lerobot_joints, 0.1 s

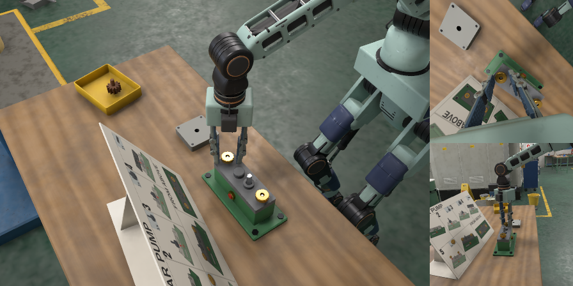R joints -22 46 -25 72 19 66 114, 629 73 103, 0 0 -100, -88 48 -1, 39. Torso joints 331. Camera 926 619 840, -29 -60 -75, -89 45 -1
{"j1.pos": -21.8, "j2.pos": 45.7, "j3.pos": -25.4, "j4.pos": 72.4, "j5.pos": 19.3, "j6.pos": 65.9, "j7.pos": 114.1, "grip.pos": 29, "t1.pos": 331.3}

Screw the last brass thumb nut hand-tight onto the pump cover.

{"j1.pos": -22.3, "j2.pos": 43.6, "j3.pos": -25.8, "j4.pos": 74.2, "j5.pos": 19.8, "j6.pos": 64.6, "j7.pos": 115.0, "grip.pos": 29, "t1.pos": 331.4}
